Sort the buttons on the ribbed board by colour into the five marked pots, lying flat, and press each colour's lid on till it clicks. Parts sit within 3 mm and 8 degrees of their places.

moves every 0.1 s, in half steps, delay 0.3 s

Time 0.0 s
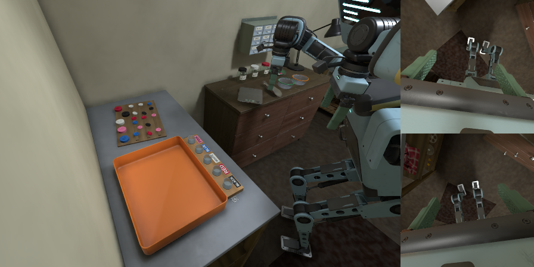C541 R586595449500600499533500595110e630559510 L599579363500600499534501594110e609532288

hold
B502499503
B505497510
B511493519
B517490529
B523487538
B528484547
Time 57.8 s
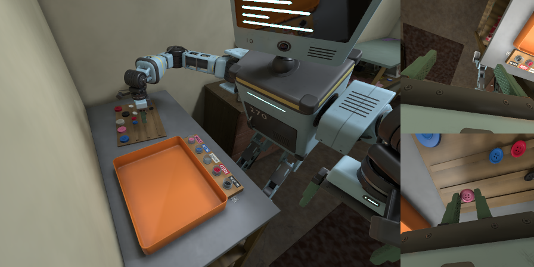C541 R443638434500600500464500593027e472584506 L564586287500600499439501579110e639544298

R599498457
R597502456
R597506458
R596510460e481492452
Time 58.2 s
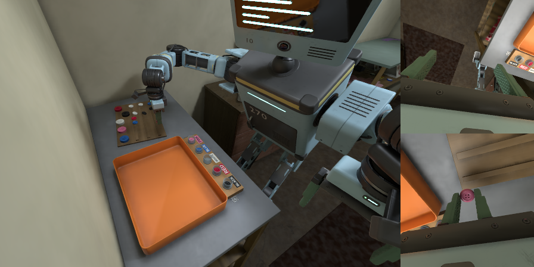C541 R462636427500600500464500593027e471583503 L564586287500600499439501579110e639544298

R592514461
R581518464
R564526473
R546528480498500500500
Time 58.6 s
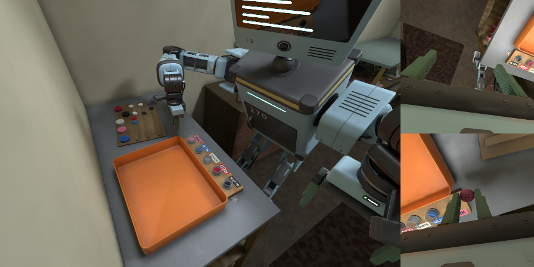C541 R483638418500600500464500593027e467582492 L564586287501600499439501579110e639544298

R525524490
R511520497
R502510499
hold
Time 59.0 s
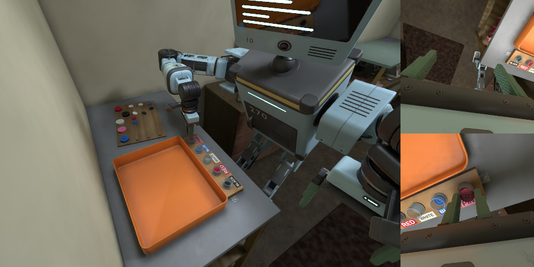C541 R496644413500600500464500593027e464584484 L564586287501600499439501579110e639544298

hold
R498506500
R498510500500500500510
hold
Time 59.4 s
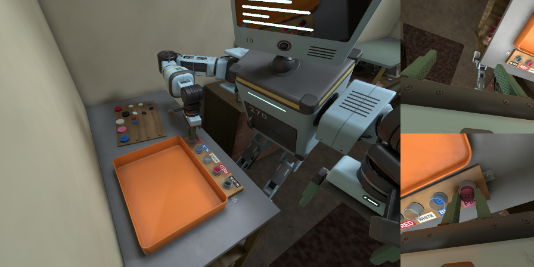C541 R496645412500600500464500593027e464585483 L564586287500600499439501579110e639544298

hold
R500500500
hold
hold
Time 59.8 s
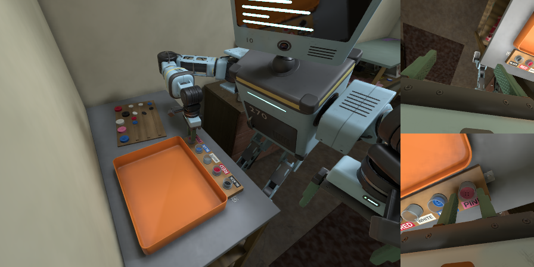C541 R496646412501600500464500593037e464586483 L564586287500600499439501579110e639544298

R497490503500500502500
R490478508499500504500
R471466524499500506500
R453464542498500508500
R436470560498500508500e529488592
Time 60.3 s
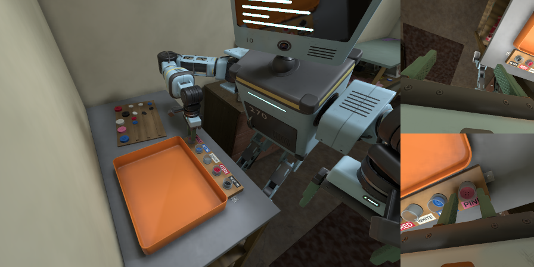C541 R495644413499600499464500593037e464585484 L564586287500600499439501579110e639544298

R425478568498500508500e538492596
R421486571498500508500
R421492571498500508500
R420496573498500508500
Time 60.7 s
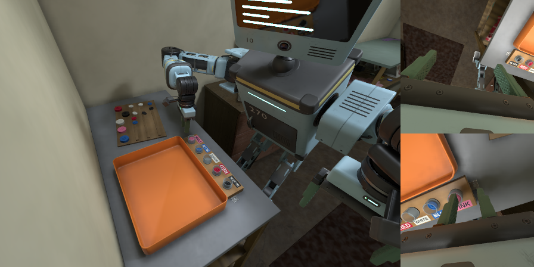C541 R484638423494600498464500593037e470582502 L564586287500600499439501579110e639544298

R420496573498500510500
R420498573498502510500
R420500573498500510500
R421504571498500508500
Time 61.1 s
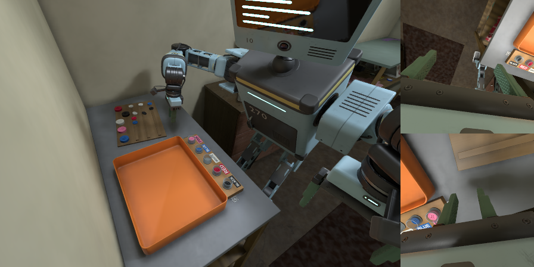C541 R467636438489599495464500593037e481585520 L564586287500600499439501579110e639544298

R421506571498500508500
R419510571498500510500
R421516569498500510500
R428526565498500508500
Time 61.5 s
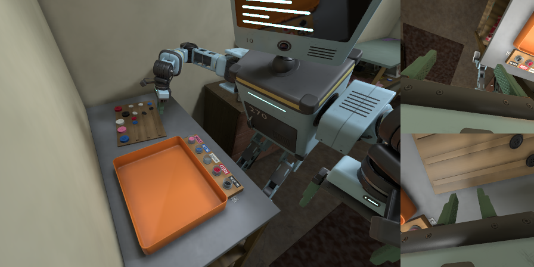C541 R447637455482598493464500593037e490586529 L564586287500600499439501579110e639544298

R439534555496500507500e516510512 Le502500500
R455540540496500509500
R469538523498500510500
R485532513498502508500
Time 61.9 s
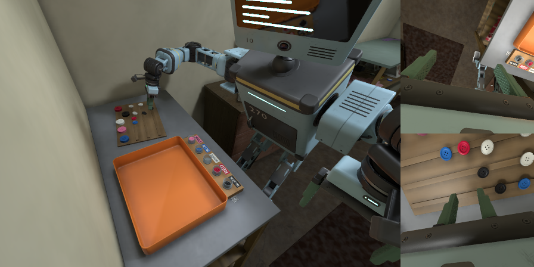C541 R432642469476597491464500593037e495587533 L564586287500600499439501579110e639544298

R493522504
R500510500500500502500
hold
hold
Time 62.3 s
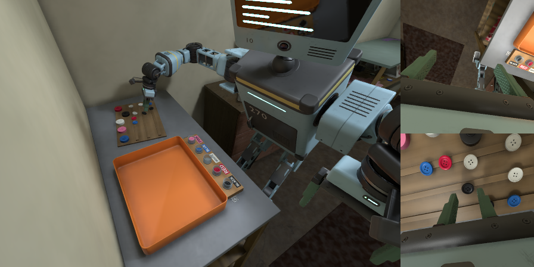C541 R427649473471595489465500594037e497588534 L564586287500600499439501579110e639544298

R500500500
R498502500
R494514499500500498500
R491524496501500496500
R491526496501500494500
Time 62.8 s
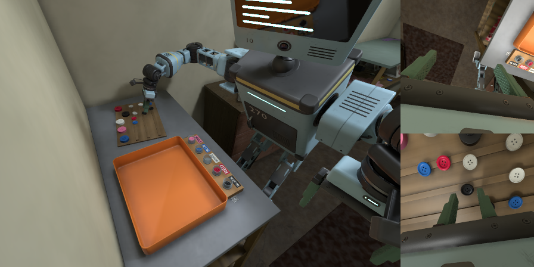C541 R427649473471595489464500593037e497588534 L564586287500600499439501579110e639544298

R494522499501500494500
R498514500
hold
hold
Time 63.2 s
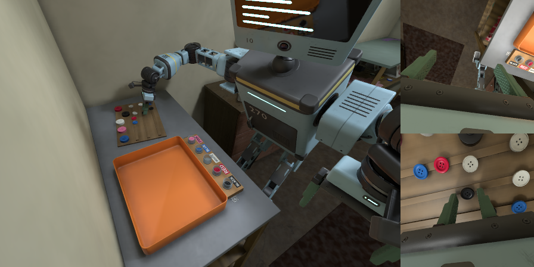C541 R426654472474596490464500593037e493588532 L564586287500600499439501579110e639544298

R500498500502500500485
hold
hold
hold
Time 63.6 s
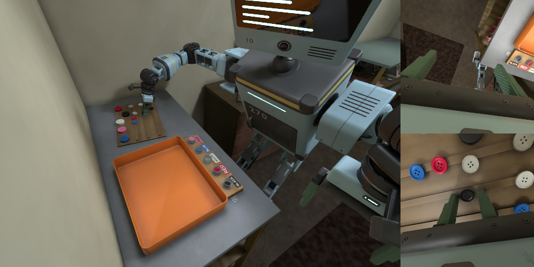C541 R426655472475596490464500593036e493588532 L564586287500600499439501579110e639544298

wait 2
R500488498500500498500
R503474497
R514452487501500496500
R528438472501500494500
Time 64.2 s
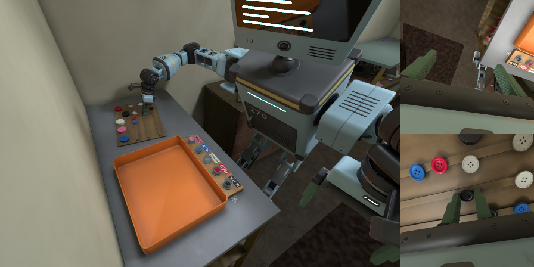C541 R426654472475596491464499593027e493588532 L564586287500600499439501579110e639544298

R543438451502500492500
R558450434502500492500
R566464426504500493500
R569476422504500493500
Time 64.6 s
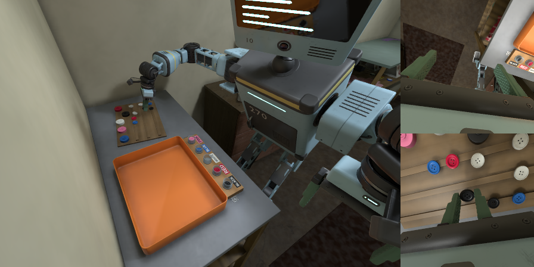C541 R431642466478597492464500593027e492587531 L564586287500600499439501579110e639544298

R570486418502500492500
R572494419502500492500
R572498419501500494500e457488448 Le502500500
R572500417501500494500e455484441
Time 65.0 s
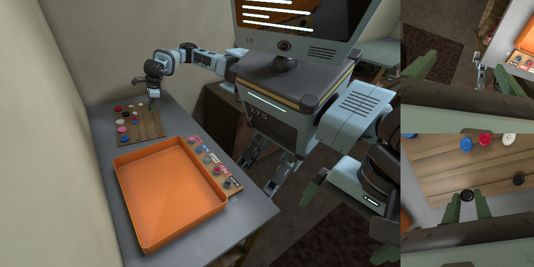C541 R446636449483598494464500593027e485585524 L564586287501600499439501579110e639544298

R570500416501500494500
R572502419502498492500
R572500419502500492500
R572500417502500492500e459486407
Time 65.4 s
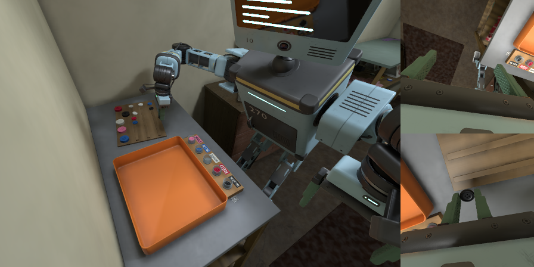C541 R462636431488599496465499593027e475583511 L564586287500600499439501579110e639544298

R570500418501500494500e465484407
R572500419501500494500e471486402
R572500419502500492500
R572500417502500492500
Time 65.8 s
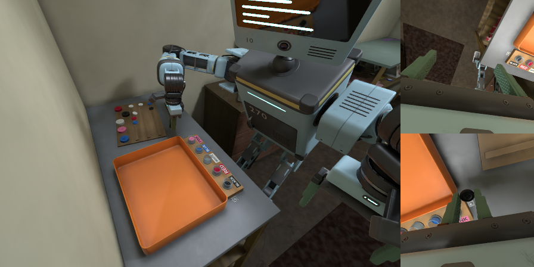C541 R477636414492600498464499593027e466580491 L564586287501600499439501579110e639543298

R572498417499500494500
R572500419499500494500e503494389
R572500419502500492500e508494391
R572500419502498492500e517498391
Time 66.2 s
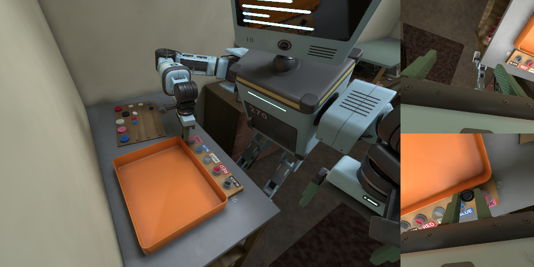C541 R493636396497600500464499593027e463579468 L564586287501600499439501579110e639543298

R572502417502498492500e521502398
R570500416499500494500
R572506419501500494500
R571510421501500494500
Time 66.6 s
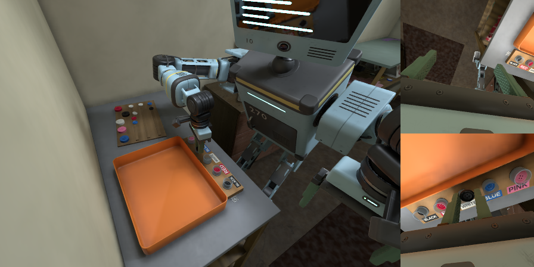C541 R509636379503600502464499593027e466579444 L564586287500600499439501579110e639544298

R568514424502500492500
R560518432502500492500
R548526448501500494500
R534530463499500494500
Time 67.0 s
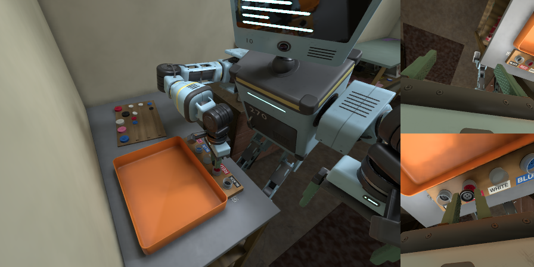C541 R526639360508600504464499593027e475581423 L564586287501600499439501579110e639544298

R520526478499500494500
R508520492501500496500
R500510498
hold
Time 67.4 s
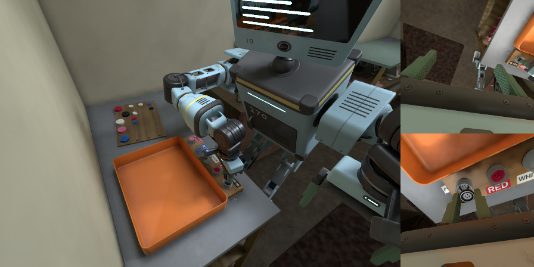C541 R532644353512599505464500593027e481586414 L564586287501600499439501579110e639544298

hold
R500504500
R500506500500500500510
hold
R500502500
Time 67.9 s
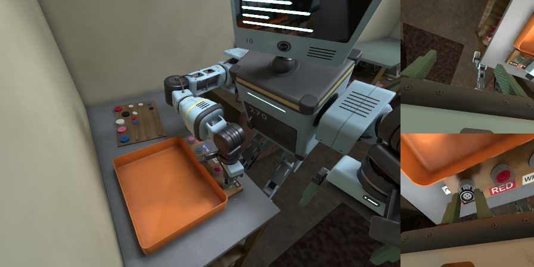C541 R532645353513599505464500593027e481587414 L564586287500600499439501579110e639544298

hold
hold
hold
R497488503500500502500
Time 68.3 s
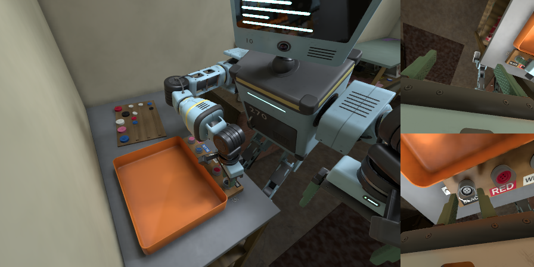C541 R532646353513599505464500593037e481587414 L564586287500600499439501579110e639544298

R491474510499500504500
R472464528499500506500e478468530
R451464548499500506500e465466551
R434470566497500505500
R425480576497500505500
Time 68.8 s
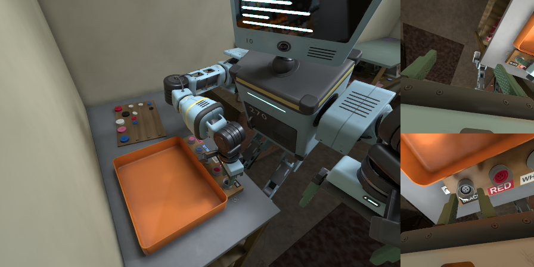C541 R531642354511599504464500593037e479584417 L564586287500600499439501579110e639544298

R423488580498500508500
R423492578498500508500
R423496578499500506500
R423498580499500506500e477492601
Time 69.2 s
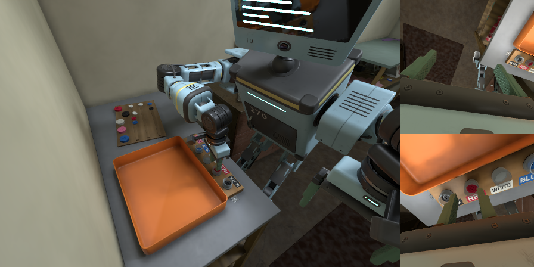C541 R514637371505600502464500593037e469580435 L564586287500600499439501579110e639544298

R423500580500500508500
R423500580498500508500
R425502580499500506500
R425500580498500508500
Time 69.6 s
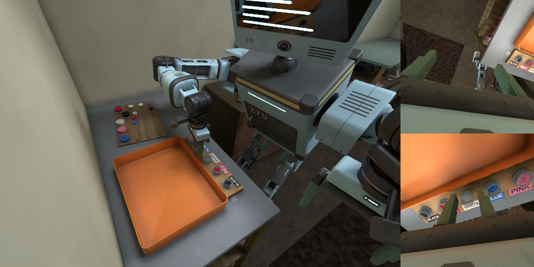C541 R500636386501600500464501593037e463579458 L564586287500600499439501579110e640543298

R423500580498500508500
R423500580499500506500
R423500580499500506500e525500599
R423500580500502508500
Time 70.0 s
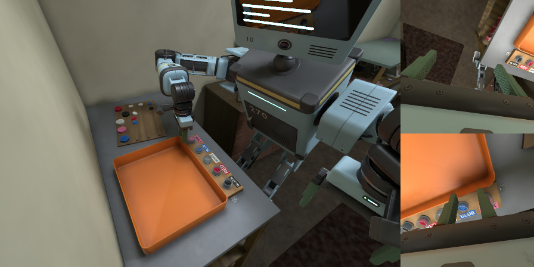C541 R481636405495600498464501593037e464581482 L564586287500600499439501579110e640543298

R423498580498502508500
R423500580498500508500
R423500580498500508500
R423500580498500508500
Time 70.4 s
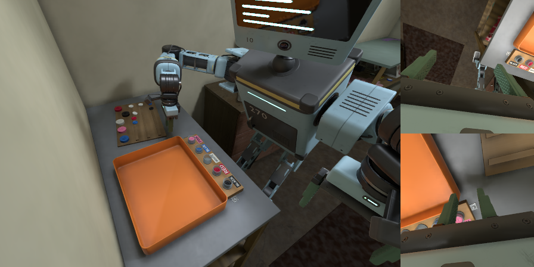C541 R466636420491600497464500593037e470582502 L564586287500600499439501579110e640543298

R425500580498500508500
R425500578499500506500
R423502580499500506500
R423504580498500508500
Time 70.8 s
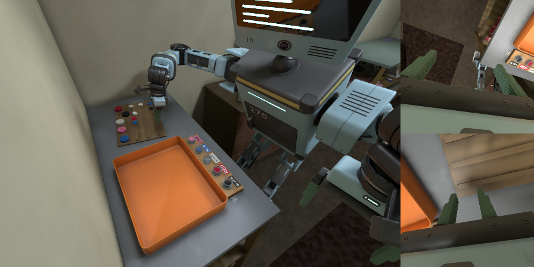C541 R447636439485599494464500593037e479584517 L564586287500600499439501579110e640543298

R423508578498500508500
R425514576498500508500
R431524571498500508500
R437532565498500508500
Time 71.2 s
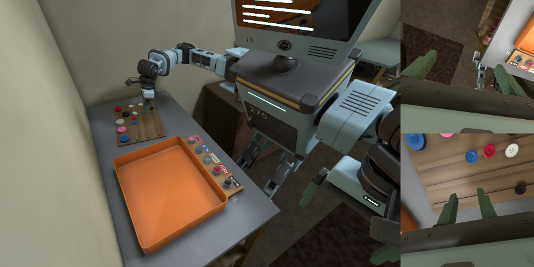C541 R432637454481598492464500593037e485585524 L564586287500600499439501579110e640543298

R453540548498500508500
R470542530498500508500
R484534515499500506500
R492522506499500504500
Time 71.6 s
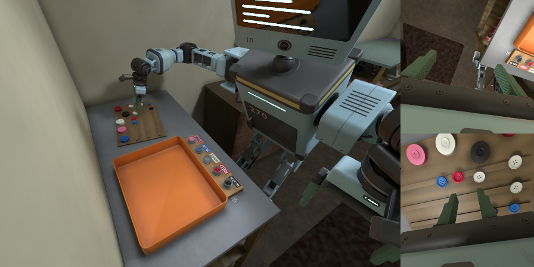C541 R417644470475596490464500593037e488586527 L564586287500600499439501579110e640543298

R498510501
hold
hold
hold
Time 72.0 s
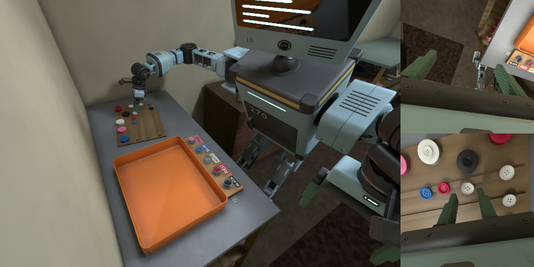C541 R414649472473596489464500593037e489587528 L564586287500600499439501579110e640543298

R495514497
R491528496500502498500
R491532496501502496500
R493526496
R496514499500500498500
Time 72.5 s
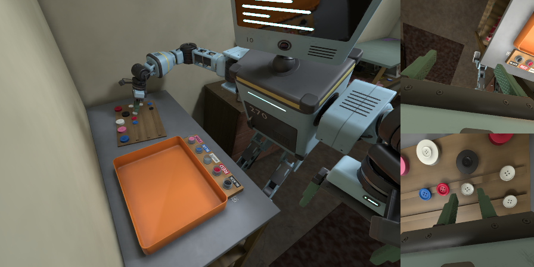C541 R414652472473596490464500593037e487587526 L564586287500600499439501579110e640543298

hold
hold
R498500500500500500485
hold
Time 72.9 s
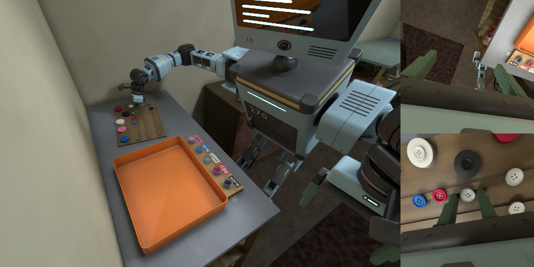C541 R413655471475596490465500594037e486588525 L564586287500600499439501579110e639543298

R500500500
hold
hold
hold
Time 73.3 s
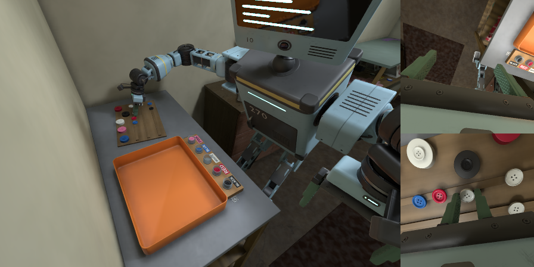C541 R412655471475596490465500594027e486588525 L564586287500600499439501579110e639543298

R502486499
R505470495500500498500
R518448484501500494500
R534434471502500492500
R555434454504500493500
R571448437504500493500
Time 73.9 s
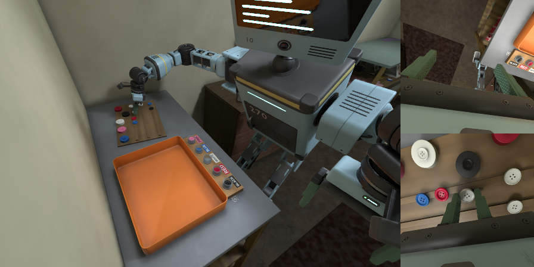C541 R414649470476597491465500594027e486587525 L564586287500600499439501579110e639543298

R580466427501500494500
R584480426502500492500
R587490425502500492500
R587494423502500492500
